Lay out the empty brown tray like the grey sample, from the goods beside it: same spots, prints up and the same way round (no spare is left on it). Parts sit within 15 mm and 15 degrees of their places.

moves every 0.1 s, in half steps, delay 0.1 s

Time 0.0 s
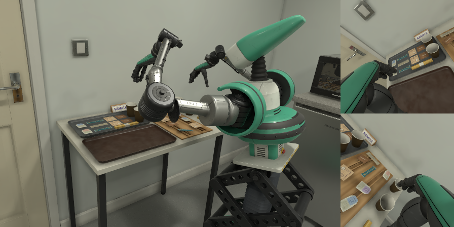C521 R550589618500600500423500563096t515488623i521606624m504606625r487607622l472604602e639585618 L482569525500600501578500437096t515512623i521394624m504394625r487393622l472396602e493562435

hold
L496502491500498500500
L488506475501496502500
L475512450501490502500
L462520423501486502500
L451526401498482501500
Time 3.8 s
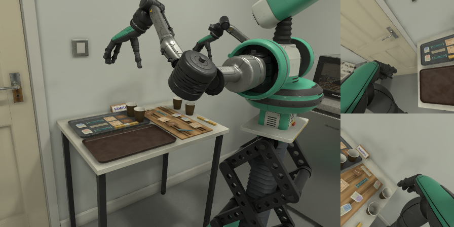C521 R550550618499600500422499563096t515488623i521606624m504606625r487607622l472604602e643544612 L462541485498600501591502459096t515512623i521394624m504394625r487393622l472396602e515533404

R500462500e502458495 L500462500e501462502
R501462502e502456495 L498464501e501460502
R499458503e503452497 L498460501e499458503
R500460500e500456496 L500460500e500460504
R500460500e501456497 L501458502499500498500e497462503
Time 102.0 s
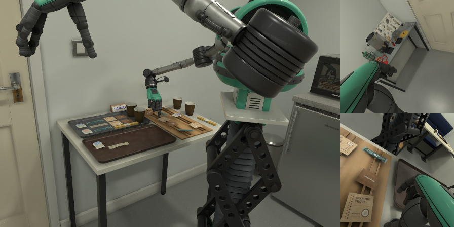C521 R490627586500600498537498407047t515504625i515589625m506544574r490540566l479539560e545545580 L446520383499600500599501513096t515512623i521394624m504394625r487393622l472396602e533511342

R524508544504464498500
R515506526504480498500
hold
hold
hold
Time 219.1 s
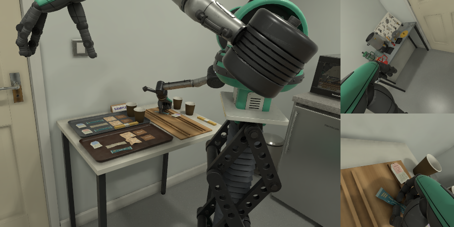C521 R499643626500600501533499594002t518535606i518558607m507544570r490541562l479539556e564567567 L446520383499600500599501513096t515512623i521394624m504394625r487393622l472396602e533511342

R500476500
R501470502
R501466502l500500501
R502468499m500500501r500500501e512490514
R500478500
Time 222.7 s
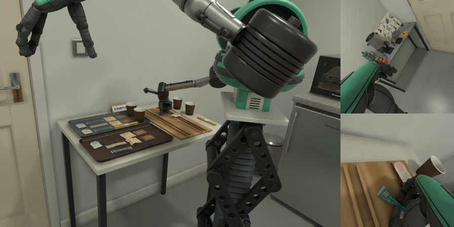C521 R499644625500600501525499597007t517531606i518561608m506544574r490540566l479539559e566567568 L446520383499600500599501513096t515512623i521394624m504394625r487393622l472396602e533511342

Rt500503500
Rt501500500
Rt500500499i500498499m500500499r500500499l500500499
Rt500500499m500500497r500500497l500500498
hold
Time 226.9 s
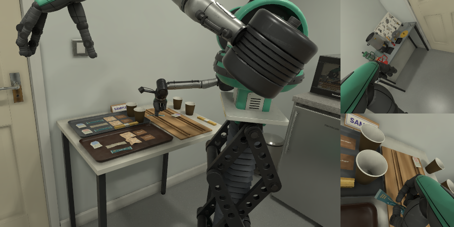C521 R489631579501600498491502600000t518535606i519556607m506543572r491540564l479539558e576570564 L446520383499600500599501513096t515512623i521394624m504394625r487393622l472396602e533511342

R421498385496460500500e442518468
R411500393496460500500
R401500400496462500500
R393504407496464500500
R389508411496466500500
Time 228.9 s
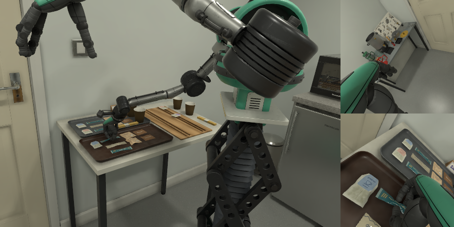C521 R438645528506600493434509575004t517532606i518560608m506543573r491540565l479539559e531570534 L446520383499600500599501513096t515512623i521394624m504394625r487393622l472396602e533511342

Ri499508500
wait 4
R500498500
hold
hold
R501496502
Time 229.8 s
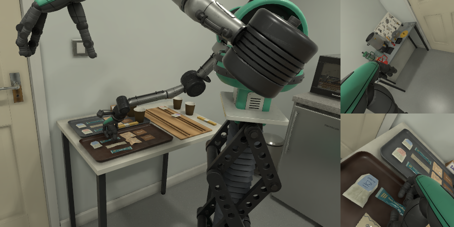C521 R438645528506600493434509575017t518525607i517569608m506543574r491540566l478539559e531570534 L446520383499600500599501513096t515512623i521394624m504394625r487393622l472396602e533511342

R501494502
R500486500
R502472499
R510454509500502500500e516504530
R530440527500508500500e534508547
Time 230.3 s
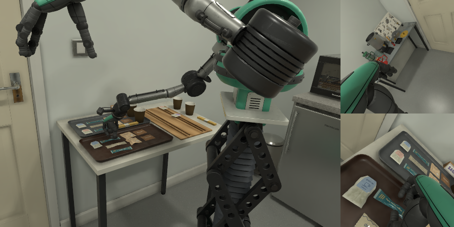C521 R438640528506600493434509575017t518525607i517569608m506543574r491540566l478539559e532570535 L446520382499600500599501513096t515512623i521394624m504394625r487393622l472396602e533511342

R555440551500514500500
R581450571497520499500
R596466586499524498500
R599478594499526498500
R596488597499528498500
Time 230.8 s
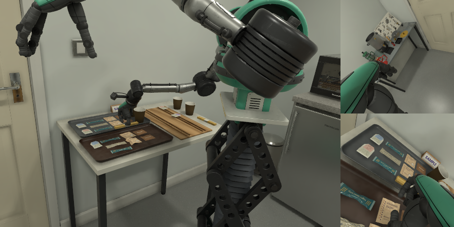C521 R455628543504600492446509584017t518525607i517569608m506543574r491540566l478539559e546573549 L446520383499600500599501513096t515512623i521394624m504394625r487393622l472396602e533511342

R593494602499532498500e581490556
R590498606499534498500e575484552
R586500610499536498500
R581500614499536498500
R573500617499536498500
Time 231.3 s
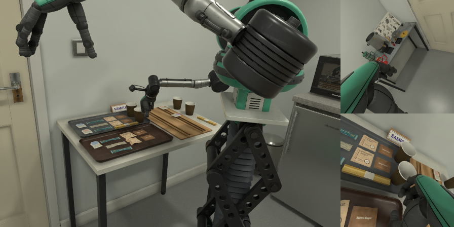C521 R477627569502600490472510595017t518525607i517569608m506543574r491540566l478539559e567571563 L446520383499600500599501513096t515512623i521394624m504394625r487393622l472396602e533511342

R566500620499536498500
R559502623499536498500e530476527
R553502625499534498500
R546500628500532500500
R542500630500530500500
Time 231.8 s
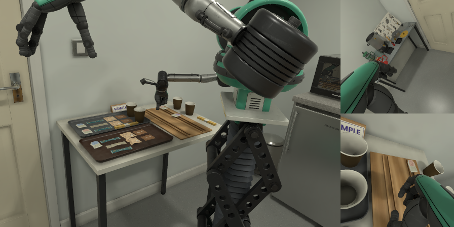C521 R493627600500599489502511599017t518525607i517569608m506543574r491540566l478539559e577565570 L446520383499600500599501513096t515512623i521394624m504394625r487393622l472396602e533511342

R538500631500528500500
R533500629500524500500e477478524
R527498621500520500500
R522498601500516500500
R517502573502510499500
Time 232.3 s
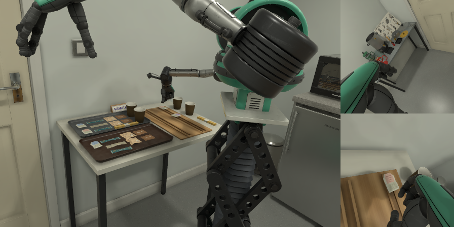C521 R501627632497599488523513596017t518525607i517569608m506543574r491540566l478539559e573560575 L446520383499600500599501513096t515512623i521394624m504394625r487393622l472396602e533511342

R509504544502506499500
R503502518
R500498504
hold
hold
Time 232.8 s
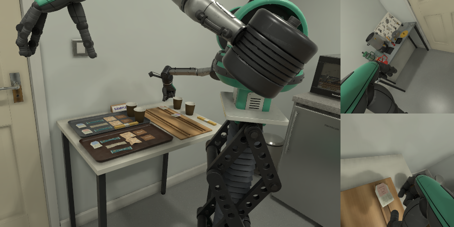C521 R503627640497599488527512596017t518525607i517569608m506543574r491540566l478539559e569559576 L446520383499600500599501513096t515512623i521394624m504394625r487393622l472396602e533511342

hold
Rt500498503i499503505
Rt500490512i498513514
Rt501477517i498527516
Rt500469512i500529509
Rt499474504i501518502
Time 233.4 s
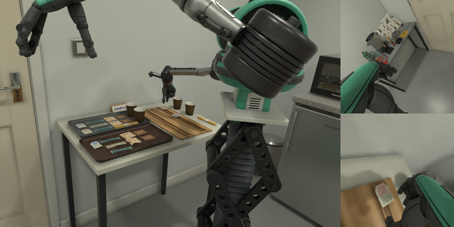C521 R503627640497599488527512596044t518508622i514591624m506543574r491540566l478539559e569559576 L446520383499600500599501513096t515512623i521394624m504394625r487393622l472396602e533511342

Rt497486499i501510499
Rt497494499
hold
hold
R503508507t500508501i499497501
R503516514t500512502i499492502
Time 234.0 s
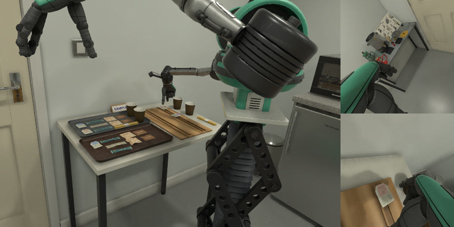C521 R503627640497599488527512596072t515488623i516606624m506543574r491540566l478539559e569559576 L446520383499600500599501513096t515512623i521394624m504394625r487393622l472396602e533511342

R503526514t500512501i499489502
R501530508t500505500i500488501
R501532502t500503500i500496500
R500530500t500504500i500497500
R500528500t500501500i500501500
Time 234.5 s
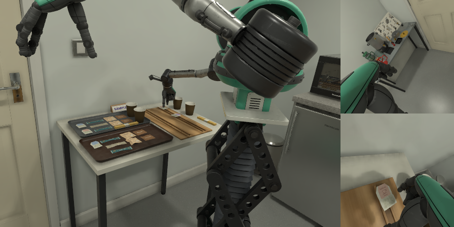C521 R504633642497599488527512596053t515500625i515592626m506543574r491540566l478539559e566559575 L446520383499600500599501513096t515512623i521394624m504394625r487393622l472396602e533511342

R500524500t500507500i500493500m500500499r500500499
R500514500t500501500i500500499m500501500
Rt500501500i501500500
Ri500501500m500500501
hold
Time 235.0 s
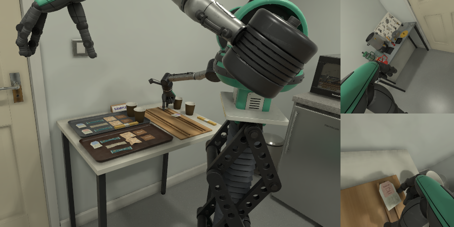C521 R503638642497599488527512596048t515505625i515591625m506544574r491540566l478539559e563560574 L446520383499600500599501513096t515512623i521394624m504394625r487393622l472396602e533511342

Ri500498500r499500500
R497500497
R489500489
R482498483
R480498482
R484498487
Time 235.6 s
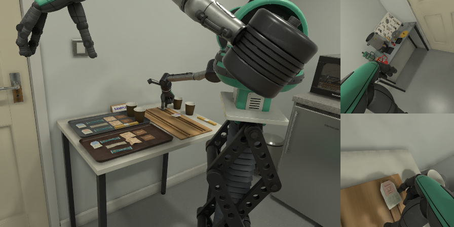C521 R501638640497599488527512596047t515505625i515589626m506543575r490540566l478539559e562561573 L446520383499600500599501513096t515512623i521394624m504394625r487393622l472396602e533511342

R491500493
R499498498
R505492502
R506480504
R503464503
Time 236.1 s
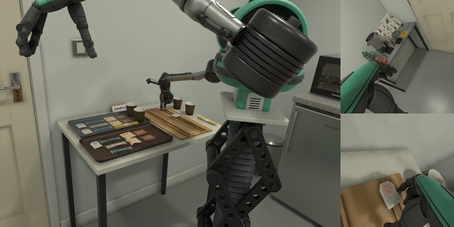C521 R500638639497599488527512596047t515505625i515589626m506543575r490540566l478539559e562561573 L446520383499600500599501513096t515512623i521394624m504394625r487393622l472396602e533511342

R502460504502486499500
R504466509504460500500
R505480513508434499500e563474526
R508488519509416501500
R508494520510412503500
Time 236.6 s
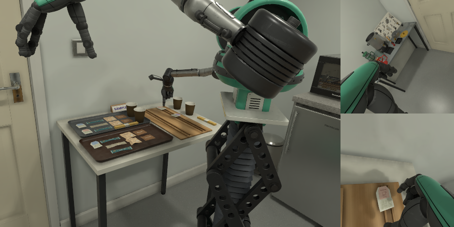C521 R501630641501600492496508600047t515505625i515589626m506543575r490540566l478539559e571558577 L446520382499600500599501513096t515512623i521394624m504394625r487393622l472396602e533511342

R508496520509418505500
R507498517509434505500
R506498515509454505500
R505498511507474506500
hold
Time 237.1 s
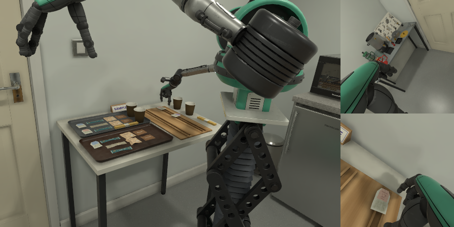C521 R502629646501600500444501583047t515505625i515589626m506543575r490540566l478539559e582550582 L446520383499600500599501513096t515512623i521394624m504394625r487393622l472396602e533511342

hold
R500500500500500500500
hold
R499500498
R491500489495500498500
R481502473491500493500
R466506453490500491500
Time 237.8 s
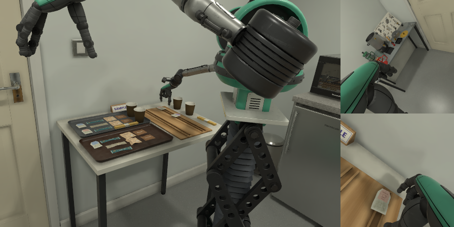C521 R501629645500600499440501580047t515505625i515589626m506543575r490540566l478539559e583549582 L446520383499600500599501513096t515512623i521394624m504394625r487393622l472396602e533511342

R458514439491500493500
R464530448491500493500
R476540469491500493500
R488540486493500494500
R496530495
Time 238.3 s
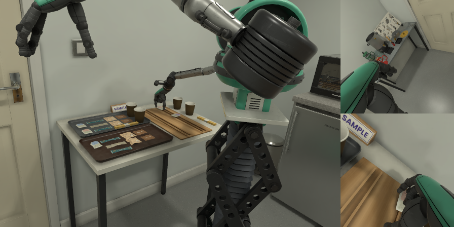C521 R494634634507599492440511579047t515505625i515589626m506543575r490540566l478539559e576554580 L446520382499600500599501513096t515512623i521394624m504394625r487393622l472396602e533511342

R500516500
R503506501
R505502502
R511502506
R513502510
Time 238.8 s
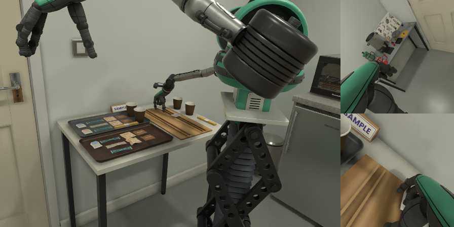C521 R494638634508599491440512579047t515505625i515589626m506543575r490540566l478539559e573556579 L446520382499600500599501513096t515512623i521394624m504394625r487393622l472396602e533511342

R513502510
Ri499501500
R505500502
R499494498
R495486498
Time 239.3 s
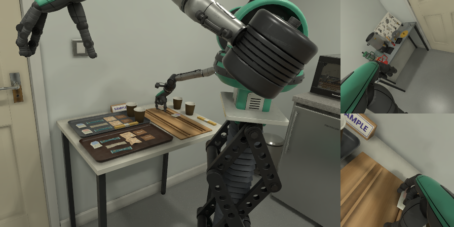C521 R496638635507599491440512579047t515505625i515590626m506543575r490540566l478539559e574555579 L446520382499600500599501513096t515512623i521394624m504394625r487393622l472396602e533511342

R495474498
R502466506i500499500
R521470530504500505500
R537480554511500511500
R541492554515500511500
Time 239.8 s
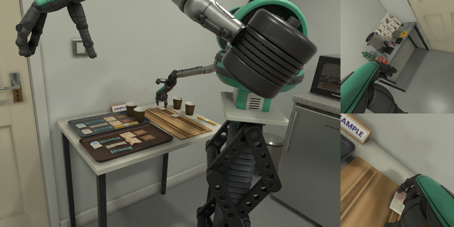C521 R497632637507599492440511579047t515505625i515589626m506543575r490540566l478539559e577552581 L446520382499600500599501513096t515512623i521394624m504394625r487393622l472396602e533511342

R532496541515500511500
R517498521
hold
R498500501
hold
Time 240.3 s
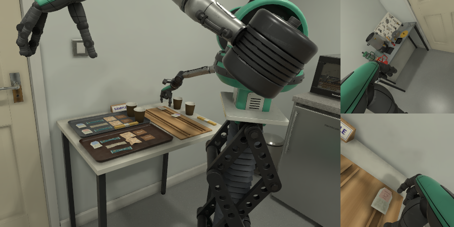C521 R503631646500600501439499580047t515505625i515589626m506543575r490540566l478539559e583551581 L446520383499600500599501513096t515512623i521394624m504394625r487393622l472396602e533511342

R500500500
Ri505503500m499498502
Rm499499503
Ri505502500m500499503
Rm500499504
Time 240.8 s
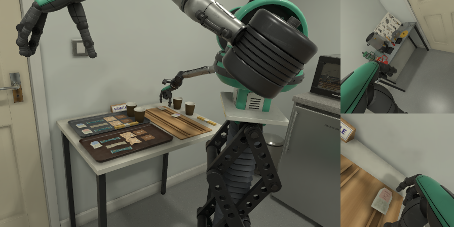C521 R503631646500600501440499580048t515505625i519592626m506542577r490540566l478539559e582551581 L446520383499600500599501513096t515512623i521394624m504394625r487393622l472396602e533511342

hold
Rm500499503
Rm500499503
Rm500499503
Rm500499503
Rm500499503
Rm500499503
Rm500499503
Rm500499503
R498500501m500499503
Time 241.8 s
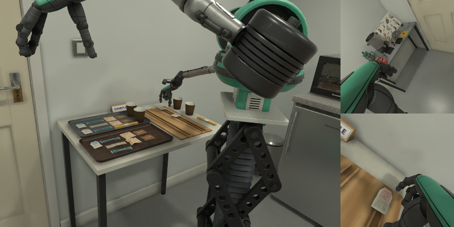C521 R503631646500600501440499580046t515505625i521592626m506539587r490540566l478539559e582551581 L446520383499600500599501513096t515512623i521394624m504394625r487393622l472396602e533511342

R486504503500504500500m500499503
R474512506500508500500m500500503
R474526506500510500500m500500504
R483540505501508502500m500500504
R492540501m500500503
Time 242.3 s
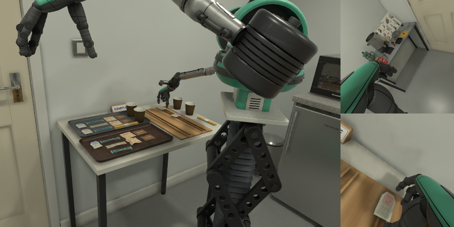C521 R499635647500600500444500583045t515505625i521592626m506538593r490540566l478539559e577554580 L446520383499600500599501513096t515512623i521394624m504394625r487393622l472396602e533511342

R498532501502502499500m500500503
R500516500m500500503
Rm500500503
Rm500500503
Rm500500503
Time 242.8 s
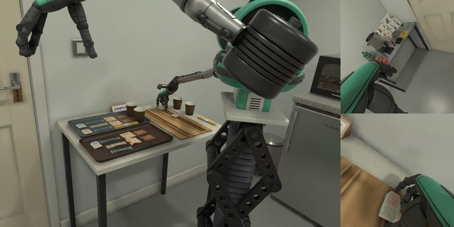C521 R498640647500600501445499584046t515504624i521592626m506538599r490540566l478539559e572557578 L446520382499600500599501513096t515512623i521394624m504394625r487393622l472396602e533511342

Rm500500503
R502504499
R502500499m500500502
R502498499m500500502
hold
Rm500500502
R500498500
